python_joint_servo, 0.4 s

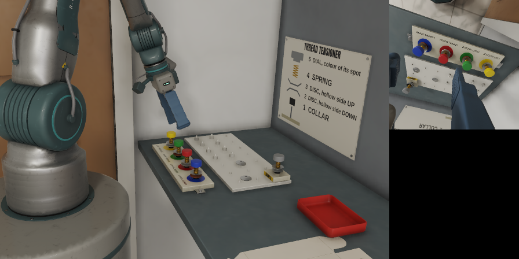R joints 2 16 128 -31 27 74, 484 -74 152, 20 -24 -95, 76 65 -1, 90. Torso joints 161. Base. Camera -549 -507 517, 89 32 -33, 34 -94 2
arm.servo_j([0.037, 0.273, 2.234, -0.535, 0.475, 1.285])
arm.gripper.move(0.090)
torso.move(0.161)
base.move(0.000, 0.000, 0.000)

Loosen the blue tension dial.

arm.servo_j([0.037, 0.251, 2.229, -0.510, 0.497, 1.256])
torso.move(0.121)
